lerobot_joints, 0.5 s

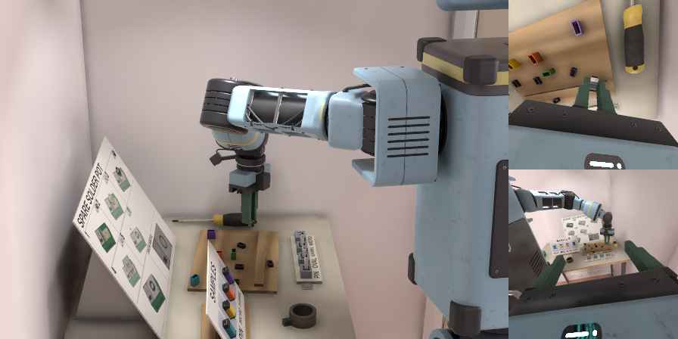R joints 8 14 13 143 -84 85 -38, 278 -126 351, 20 97 -10, 98 -19 7, 110. L joints 90 49 -115 75 94 -66 -106, 473 405 63, -9 3 -100, 75 -65 -9, 14. Torso joints 519. Base. Camera -1276 701 955, 90 -16 -40, -17 -99 1
{"right_j1.pos": 7.5, "right_j2.pos": 13.6, "right_j3.pos": 12.8, "right_j4.pos": 142.9, "right_j5.pos": -84.5, "right_j6.pos": 85.0, "right_j7.pos": -37.7, "right_grip.pos": 100, "left_j1.pos": 90.2, "left_j2.pos": 49.2, "left_j3.pos": -114.6, "left_j4.pos": 74.7, "left_j5.pos": 94.4, "left_j6.pos": -66.0, "left_j7.pos": -105.6, "left_grip.pos": 13, "t1.pos": 519.3, "forward.pos": 0.0, "left.pos": 0.0, "turn_left.pos": 0.0}

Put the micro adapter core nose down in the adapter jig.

{"right_j1.pos": 7.6, "right_j2.pos": 13.6, "right_j3.pos": 12.9, "right_j4.pos": 142.9, "right_j5.pos": -84.5, "right_j6.pos": 85.0, "right_j7.pos": -37.6, "right_grip.pos": 100, "left_j1.pos": 94.9, "left_j2.pos": 44.0, "left_j3.pos": -122.9, "left_j4.pos": 90.2, "left_j5.pos": 71.5, "left_j6.pos": -69.7, "left_j7.pos": -68.6, "left_grip.pos": 7, "t1.pos": 519.0, "forward.pos": 0.0, "left.pos": -0.1, "turn_left.pos": 0.0}
